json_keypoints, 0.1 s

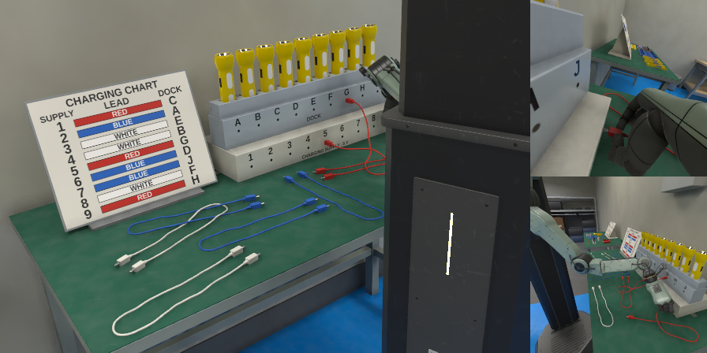R 590 511 30, 15 31 -94, 92 -40 1, 1, tips 22 41 129, 25 67 131, 8 54 75, -14 52 67. Base. Camera -891 -285 599, 67 62 -40, 66 -75 -7
{"arm": {"points": [572.7, 473.6, 143.1, 580.7, 515.4, 30.4, 599.9, 507.0, 30.6], "thumb": [22.3, 40.5, 128.6], "index": [24.7, 66.7, 131.0], "middle": [8.2, 54.3, 75.4], "ring": [-13.8, 51.6, 67.1]}, "base": [0.0, 0.0, 0.000]}

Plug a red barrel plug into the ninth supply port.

{"arm": {"points": [573.1, 476.5, 142.6, 581.5, 518.0, 29.9, 599.9, 510.0, 30.1], "thumb": [26.8, 60.7, 117.7], "index": [29.0, 47.2, 118.0], "middle": [8.2, 54.3, 74.7], "ring": [-13.8, 52.1, 66.7]}}
